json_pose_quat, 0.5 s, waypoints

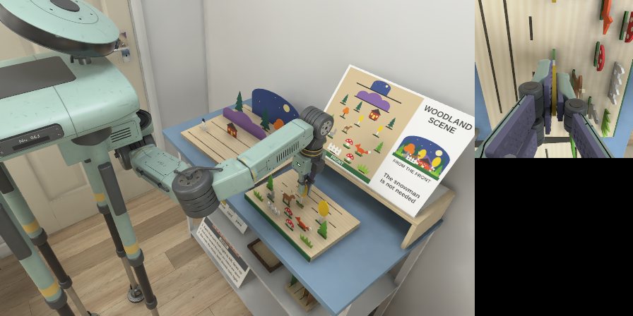R 599 -379 108, 0 0 -100, -100 0 0, 2. Base. Camera 3 -839 824, 46 62 -63, 81 -59 1
{"arm": {"position": [0.599, -0.379, 0.108], "rotation": [0.000, -0.706, 0.708, 0.001], "gripper": 0.002}, "base": [0.000, 0.000, 0.000]}

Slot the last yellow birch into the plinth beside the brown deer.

{"arm": {"position": [0.599, -0.379, 0.100], "gripper": 0.000}}
